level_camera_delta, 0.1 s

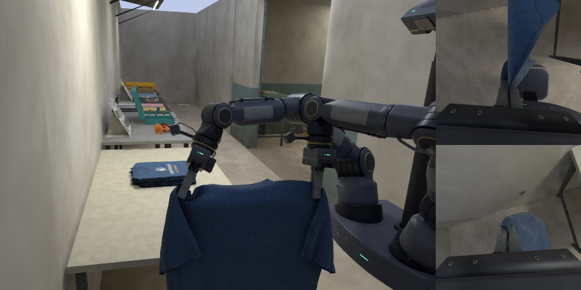R -77 347 817, -36 85 -39, -9 38 92, 3. L 272 349 854, -3 97 -24, -10 23 97, 3. Base. Camera 706, 1 26 97, 100 -4 0

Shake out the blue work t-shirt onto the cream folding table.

R496550516500500500497 L496549516499500499497 B500500500
